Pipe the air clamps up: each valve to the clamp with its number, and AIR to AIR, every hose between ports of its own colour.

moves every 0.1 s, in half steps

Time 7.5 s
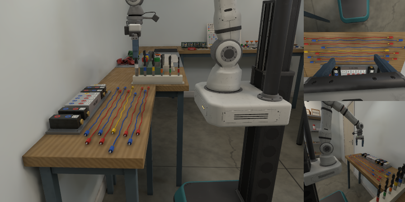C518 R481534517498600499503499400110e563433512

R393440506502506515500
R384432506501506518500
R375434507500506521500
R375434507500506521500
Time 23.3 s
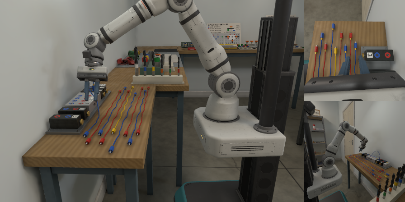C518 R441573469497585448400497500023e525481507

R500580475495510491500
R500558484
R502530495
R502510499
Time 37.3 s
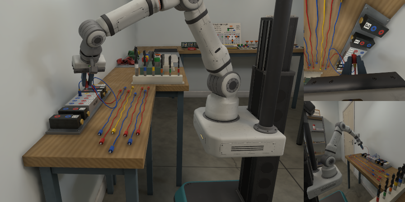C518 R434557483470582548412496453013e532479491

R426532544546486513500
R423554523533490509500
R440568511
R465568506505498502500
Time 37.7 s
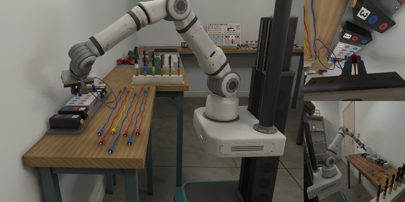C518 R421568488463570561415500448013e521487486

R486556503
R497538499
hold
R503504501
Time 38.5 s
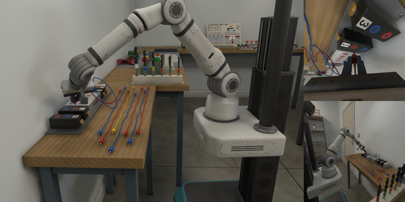C518 R420576488462570561415501447013e517491484

R499530498
R500526500
R500528500497500499500
R501532502495500496500
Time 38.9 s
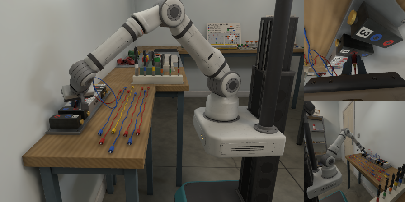C518 R420580487462570561415500447013e515493484

R499544503492500493500
R499552503491500492500
R499548503
R499544503
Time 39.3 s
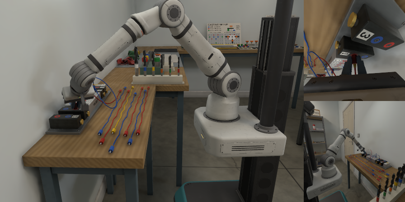C518 R420581488462571560415499447013e514493484

R501528502497500495500
R501512502501500497500
R501504502501500497500
R501498502502502499500
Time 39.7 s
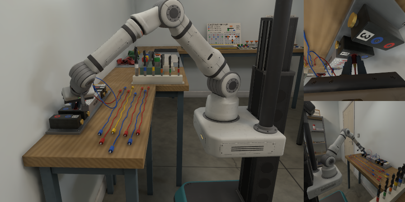C518 R420581487462570560415500447013e514493484

R501496502
hold
hold
R501496502500500500510
hold
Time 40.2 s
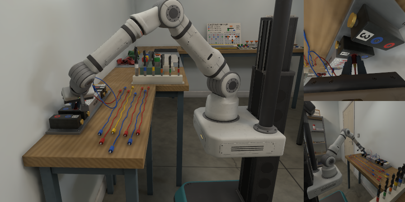C518 R420581487463570561415500447013e514493484

hold
hold
hold
hold
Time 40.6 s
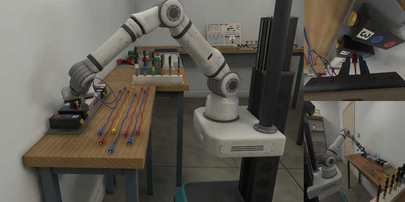C518 R420581488463570561415500447023e515493484

R507488489
R519466469
R533438449
R547414437
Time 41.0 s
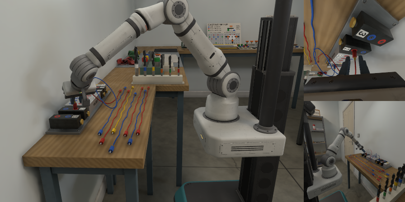C518 R424573481463570561415500447023e518490482

R555410459503490489500
R558418504508474473500
R550440552511462462500
R540462579512460456500
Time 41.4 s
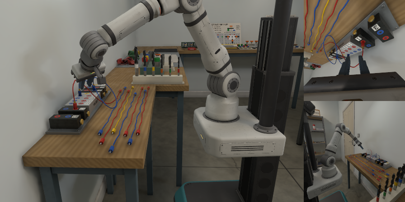C518 R435558483465574558429518433023e531481487

R529480587511458455500
R523488588511458455500
R522492587512458456500
R520494583512458456500
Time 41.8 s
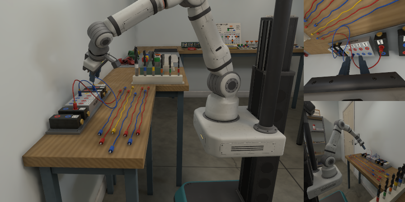C518 R440555501472579554461542418023e537475496

R516496581512458456500
R515496579512458456500
R515498579512458456500
R514500577512458456500
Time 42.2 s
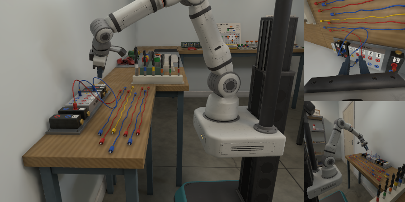C518 R443555517481582554501555416023e538474503

R514500577512458456500
R514502577512458456500
R512502578512458456500
R512504578511458455500
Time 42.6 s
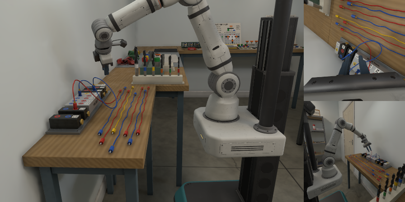C518 R446555533491582556542554427023e537474507

R514506577512458456500
R515508579512458456500
R516510581512458456500
R514512582512458456500
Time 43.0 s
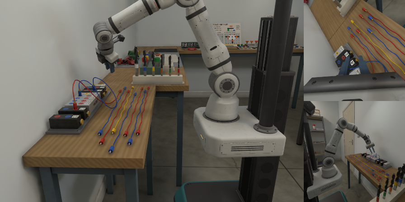C518 R449557549499580560576540449023e535475512

R514518582512458456500
R515524583512458456500
R514540582512458456500
R512558578512456456500
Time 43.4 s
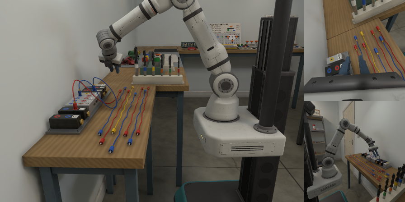C518 R452564566504574567596516477023e531477516

R509576564509462463500
R506590547508474473500
R504588532505486484500
R502572520
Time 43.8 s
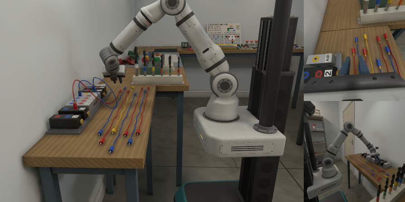C518 R452581575505570571600499494023e522482521

R501544511500498500500
R502520503
hold
R500498500
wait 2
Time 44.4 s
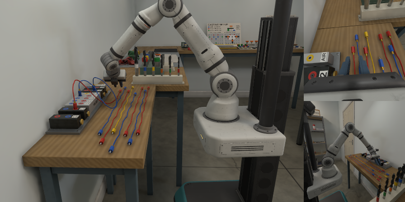C518 R453585576504570571600499495023e520485522

R496520537500498500500
R494540570500496500500
R495552572
R499546547
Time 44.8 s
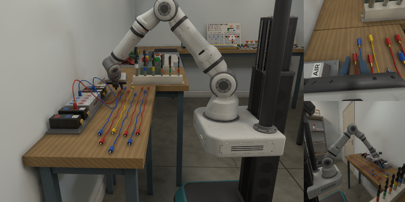C518 R452593588503571571600499496023e516488527

R500534521
R500524509
hold
hold
R501506502498500501500
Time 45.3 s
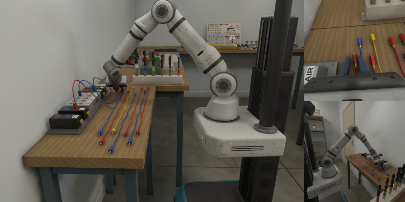C518 R452596589503570571600500496023e513491529

hold
hold
R501506502498500501477
hold
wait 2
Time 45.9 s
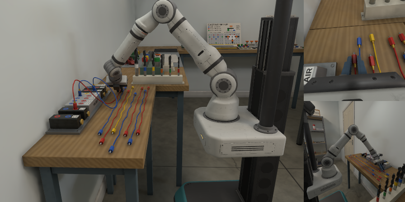C518 R452596589503571571600499496013e514491530

hold
hold
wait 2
R497476490
R494444478497500502500
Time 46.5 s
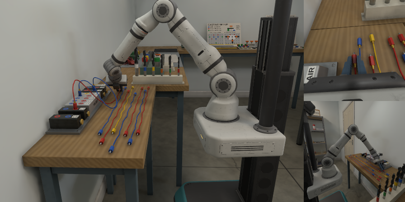C518 R452593588503571570600500497013e515490529

R495408464485504506500
R497392451469510511500
R494398432456514516500
R489414416449518520500
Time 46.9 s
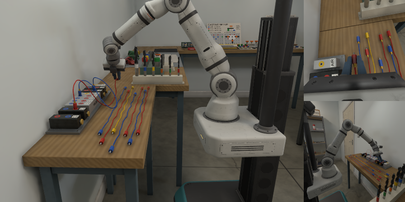C518 R451573577500585553599507489013e527480525

R485436405446518519500
R483452401445518520500
R484464399445518520500
R483470401443518521500
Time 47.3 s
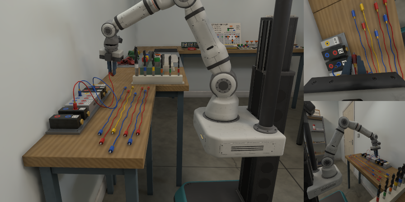C518 R448564557492598518595513472013e535476523

R485476400442518519500
R482480400444518518500
R481484398445518520500
R480484396445518520500
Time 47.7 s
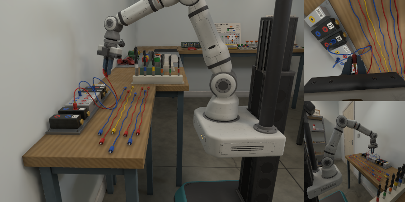C518 R444560537478596482589512456013e540474523

R478484393443518521500
R474488389443518521500
R464492380445518520500
R452498383448516518500
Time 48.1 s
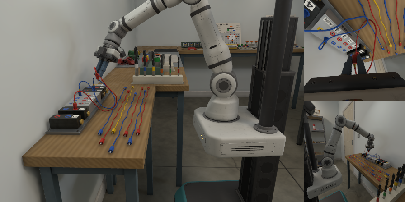C518 R438557514462579452581504442013e542473521

R431518410463510512500
R416542449479506507500
R425560478
R450568494
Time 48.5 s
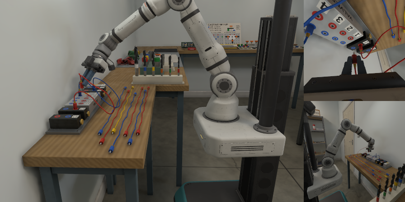C518 R423565504456570444579500439013e529478521

R477560499
R491548500
R500526500
R502510499
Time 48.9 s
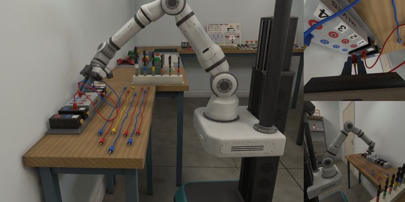C518 R421573504456570444579500438013e523482522

hold
hold
hold
hold
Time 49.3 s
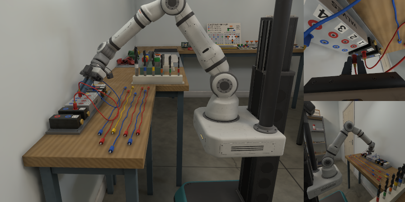C518 R421573504456570444579500438013e523482522

R500512500
R500526500498498501500
R500530500
R500526500
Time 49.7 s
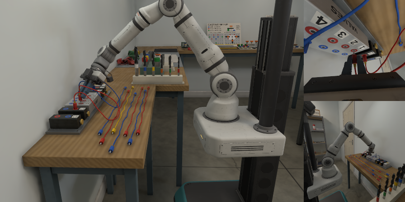C518 R421578504456569443579500439013e521484523

R502528499501500497500
R501534497504500495500
R499542498508500493500
R499552498511500491500
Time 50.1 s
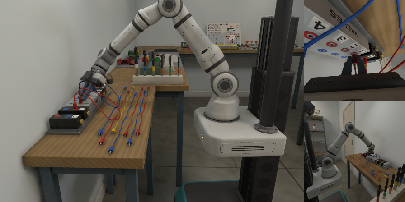C518 R421580504456570443579501439013e519485523

R499552498
R499544498
R502524499503502494500
R502508499498502497500
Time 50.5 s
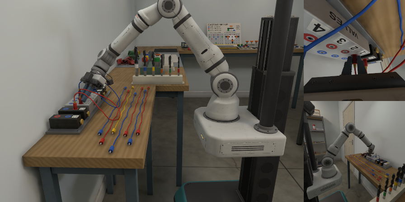C518 R421581504456570444579500439013e518485523

R502500499497500499500
R502494499
R502492499
hold
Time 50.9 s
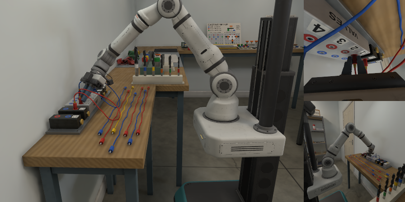C518 R421581504457570444579500439013e519485523

R503492501498500501500
hold
hold
R503492501498500501510
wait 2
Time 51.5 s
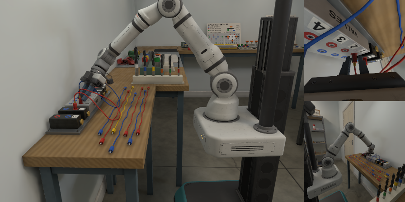C518 R421580504456570443579500439023e519485523

hold
R501500502
R513480515
R527456535
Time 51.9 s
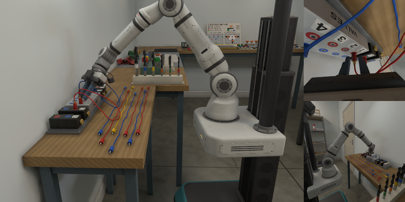C518 R423578506456570443579499439023e521484523

R543434559502500499500
R552422572510498497500
R555422581526492490500
R555430588542486485500
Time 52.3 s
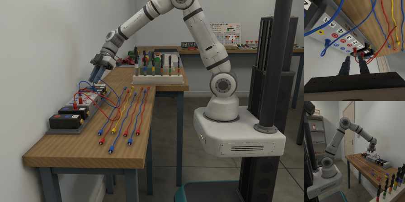C518 R433563521461578450581503442023e533477525

R549448594551484480500
R545464596553484479500
R540476595555484480500
R537484594555484480500
